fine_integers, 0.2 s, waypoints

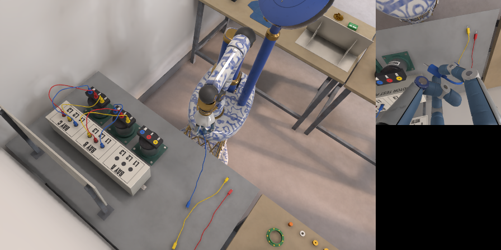R 335 39 311, 13 10 -99, 78 61 16, 20, tips 0 28 100, 11 3 143, -14 3 145. Base. Camera 963 143 1488, -47 -13 -87, -42 91 8
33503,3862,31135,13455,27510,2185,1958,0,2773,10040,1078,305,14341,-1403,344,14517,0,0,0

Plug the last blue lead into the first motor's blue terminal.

34182,-5128,28472,13539,25380,5660,518,0,2766,10099,-371,22,13609,-58,290,13903,16,58,0
